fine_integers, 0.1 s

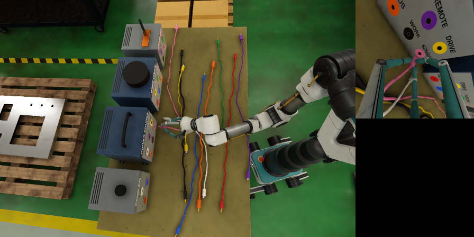R 649 -335 56, 75 -36 -55, -10 -89 45, 12, tips 0 -15 198, 7 4 197, -12 7 198. Base. Camera 541 16 1089, 2 -34 -94, -96 27 -12
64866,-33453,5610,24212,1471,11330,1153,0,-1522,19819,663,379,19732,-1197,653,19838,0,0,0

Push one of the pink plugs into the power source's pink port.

65432,-33727,5459,24195,1465,11339,0,0,-499,19506,539,269,19670,-176,-604,19272,7,6,0
